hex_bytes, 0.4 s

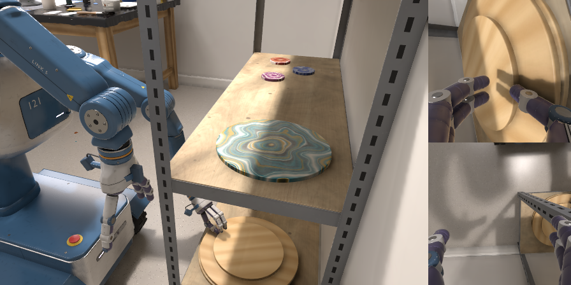R -175 456 472, 0 100 0, 30 0 95, 126, tips 0 -75 146, 12 74 147, -12 74 147. L 22 882 848, 59 58 -56, -42 82 39, 25, tips 0 22 145, 12 -21 146, -12 -21 146. Camera 1041, 0 51 86, 100 0 0

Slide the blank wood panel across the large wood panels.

8008008008008008000008008008008008008008008008008027FC80A800800800CCE800800800800800800800800800
